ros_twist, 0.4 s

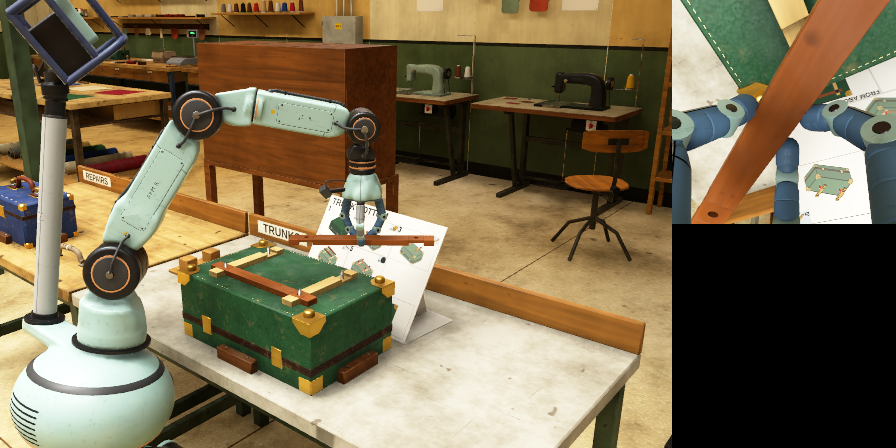R 387 -339 280, 0 0 -100, 83 56 0, 30, tips 0 -29 147, 16 12 144, -15 12 144. Base. Camera -726 -1254 774, 71 63 -31, 66 -75 -1

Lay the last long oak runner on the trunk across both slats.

twist: {linear: {x: -0.044, y: 0.180, z: -0.032}, angular: {x: 0.01, y: 0.01, z: -0.69}}
gripper: {position: 0.015}
thumb: {thumb_x: 0.000, thumb_y: 0.000, thumb_z: 0.000}
index: {index_x: 0.000, index_y: 0.000, index_z: 0.000}
middle: {middle_x: 0.000, middle_y: 0.000, middle_z: 0.000}
cmd_vel: {linear: {x: 0.000, y: 0.000}, angular: {z: 0.000}}
